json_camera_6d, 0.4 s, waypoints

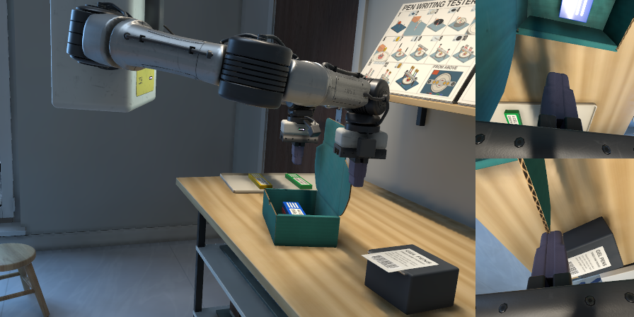R 247 43 1029, -6 98 21, 100 4 8, 0. L 162 1 1351, -6 98 20, -100 -4 -8, 0. Base. Camera 422, 6 -98 -21
{"right": {"position": [0.247, 0.043, 1.029], "rotation": [-0.074, -0.211, 0.975, 0.995, 0.044, 0.085], "gripper": 0.000}, "left": {"position": [0.162, 0.001, 1.351], "rotation": [0.070, 0.208, -0.976, -0.996, -0.043, -0.080], "gripper": 0.000}, "base": [0.000, 0.000, 0.000]}

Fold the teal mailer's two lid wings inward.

{"right": {"position": [0.247, 0.043, 1.029], "rotation": [-0.074, -0.210, 0.975, 0.995, 0.044, 0.085], "gripper": 0.000}, "left": {"position": [0.210, -0.034, 1.400], "rotation": [0.069, 0.210, -0.975, -0.996, -0.046, -0.081], "gripper": 0.000}, "base": [0.000, 0.000, 0.000]}
